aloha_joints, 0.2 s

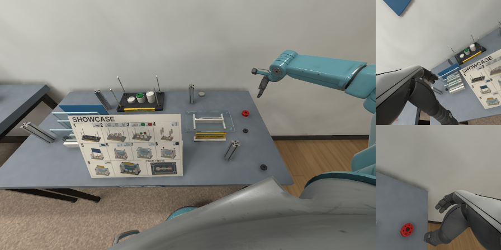R joints 93 74 -100 82 55 -61 72, 519 -582 972, 0 0 -100, 64 -77 0, 62, tips 15 8 124, 24 85 125, 7 85 125. L joints 67 70 -19 118 77 -105 34, 423 377 1213, 0 0 -100, -100 0 0, 96, tips 15 12 123, 21 -106 124, 4 -106 125. Torso joints 341. Base. Head -20 52. Camera 127 -26 1390, 58 -21 -79, -34 -94 0
[1.177, 1.225, -0.323, 2.065, 1.352, -1.830, 0.596, 1.00, 0.015, 0.012, 0.123, 0.021, -0.106, 0.124, 0.004, -0.106, 0.125, 1.617, 1.289, -1.745, 1.434, 0.957, -1.058, 1.254, 0.65, 0.015, 0.008, 0.124, 0.024, 0.085, 0.125, 0.007, 0.085, 0.125, 0.341, 0.000, 0.000, 0.000, -0.347, 0.906]

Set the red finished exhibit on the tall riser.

[1.178, 1.224, -0.324, 2.064, 1.351, -1.830, 0.596, 1.00, 0.015, 0.012, 0.123, 0.021, -0.106, 0.124, 0.004, -0.106, 0.125, 1.576, 1.256, -1.752, 1.403, 0.943, -1.018, 1.281, 0.65, 0.015, 0.008, 0.124, 0.024, 0.085, 0.125, 0.007, 0.085, 0.125, 0.341, 0.000, 0.000, 0.000, -0.346, 0.906]
